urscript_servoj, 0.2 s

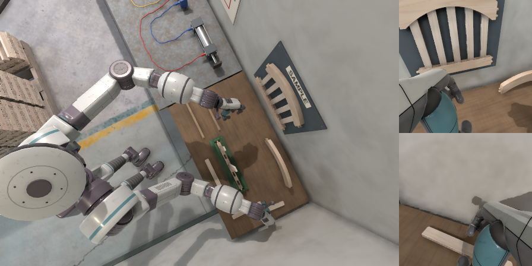R joints 47 14 59 87 -31 -75 53, 514 -870 39, 34 -9 -94, -37 -93 -4, 28, tips 24 24 135, 25 91 136, 8 54 93. L joints 93 10 -81 79 58 -51 61, 776 -290 201, -16 -42 -89, -94 35 0, 24, tips 24 -28 133, 25 -89 135, 9 -55 93. Torso joints 502. Base. Camera 514 -264 1407, 4 4 -100, 68 -73 0
servoj([0.8273, 0.2373, 1.0337, 1.5205, -0.5392, -1.3007, 0.9163]) # right
rq_move(194) # right
set_thumb([0.024, 0.024, 0.135]) # right
set_index([0.025, 0.091, 0.136]) # right
set_middle([0.008, 0.054, 0.093]) # right
servoj([1.6299, 0.1678, -1.4114, 1.3778, 1.0152, -0.8825, 1.0616]) # left
rq_move(205) # left
set_thumb([0.024, -0.028, 0.133]) # left
set_index([0.025, -0.089, 0.135]) # left
set_middle([0.009, -0.055, 0.093]) # left
set_torso([0.502])
set_base([0.000, 0.000, 0.0000])

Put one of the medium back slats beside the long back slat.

servoj([0.8293, 0.2384, 1.0361, 1.5109, -0.5490, -1.2953, 0.9302]) # right
rq_move(198) # right
set_thumb([0.024, 0.028, 0.132]) # right
set_index([0.024, 0.092, 0.136]) # right
set_middle([0.008, 0.055, 0.092]) # right
rq_move(204) # left
set_index([0.024, -0.089, 0.135]) # left
